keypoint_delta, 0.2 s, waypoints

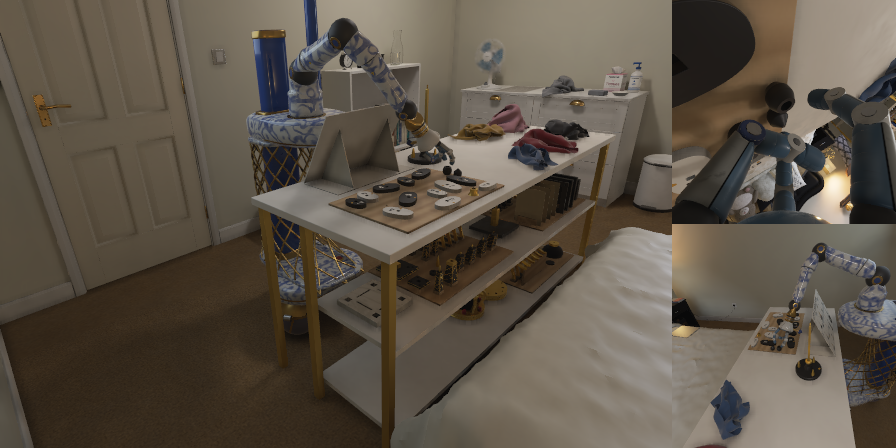R 381 434 1514, 59 80 12, 78 -60 15, 49, tips 0 28 102, 30 17 147, -30 17 147. Base. Camera 1249, -2 40 92, 100 5 0

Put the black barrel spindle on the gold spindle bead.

R500519500500501500500501500t500500501i500500500m500500500
